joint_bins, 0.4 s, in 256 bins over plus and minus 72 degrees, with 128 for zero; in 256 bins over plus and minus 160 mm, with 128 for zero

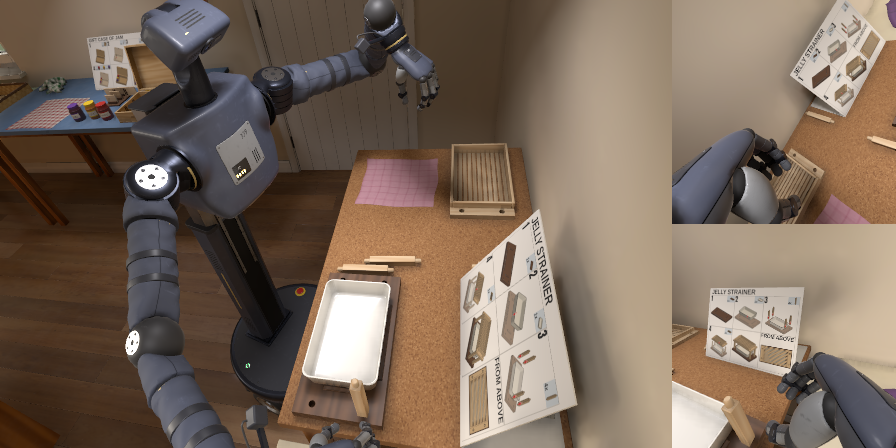R joints 58 48 -36 39 111 -84 -31, 610 -407 191, -22 64 -74, 92 38 6, 34, tips 15 22 124, 21 72 125, 4 71 125, -12 72 122, -28 74 109. L joints 73 63 -33 120 79 -109 36, 448 305 397, -10 7 -99, -98 15 11, 31, tips 15 -24 124, 21 -69 125, 4 -70 125, -13 -70 122, -27 -72 109. Torso joints 732. Base. Camera 822 -583 917, -45 57 -68, 86 49 -16

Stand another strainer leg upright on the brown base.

124 154 121 183 120 141 142 91 128 128 128 128 128 128 128 128 128 128 128 128 128 128 128 169 116 73 125 127 118 180 81 128 128 128 128 128 128 128 128 128 128 128 128 128 128 128 129 128 128 128
